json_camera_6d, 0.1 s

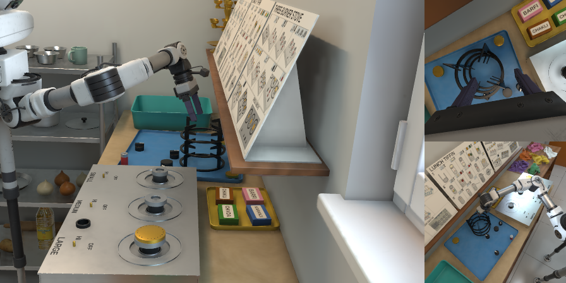R -55 -96 1643, 32 92 24, -20 31 -93, 81. Base. Camera 667, 5 -94 -33
{"arm": {"position": [-0.055, -0.096, 1.643], "rotation": [0.927, -0.245, -0.282, -0.200, 0.312, -0.929], "gripper": 0.081}, "base": [0.000, 0.000, 0.000]}

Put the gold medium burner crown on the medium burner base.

{"arm": {"position": [-0.046, -0.117, 1.697], "rotation": [0.926, -0.312, -0.212, -0.104, 0.329, -0.939], "gripper": 0.081}, "base": [0.000, 0.000, 0.000]}
